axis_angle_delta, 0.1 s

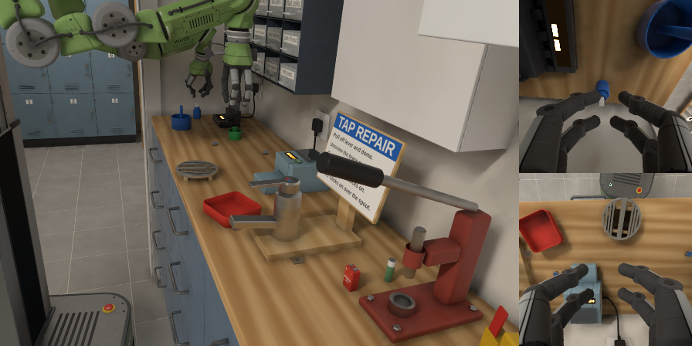R 581 -95 235, -1 -1 -100, -19 98 0, 37, tips 18 -29 146, 18 24 146, -18 24 146, -18 -24 146. L 495 523 121, -8 27 -96, -96 -26 1, 22, tips 18 23 145, 18 -14 144, -18 -14 144, -18 14 144. Base. Camera 455 -1165 477, 17 91 -39, 98 -16 6

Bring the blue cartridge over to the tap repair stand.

right position: 0.0 0.0 0.1; rotation: 0.28 -0.60 0.75 0.7; gripper: 4.2; thumb: 0.0 0.0 0.1; index: 0.0 0.5 0.1; middle: 0.0 0.5 0.1; ring: 0.0 -0.5 0.1
left position: -0.1 1.7 -0.8; rotation: 0.74 -0.59 -0.33 0.5; gripper: 2.8; thumb: 0.0 -0.1 0.1; index: 0.0 -0.7 0.3; middle: 0.0 -0.7 0.3; ring: 0.0 0.7 0.3
base: 0.0 0.0 0.0
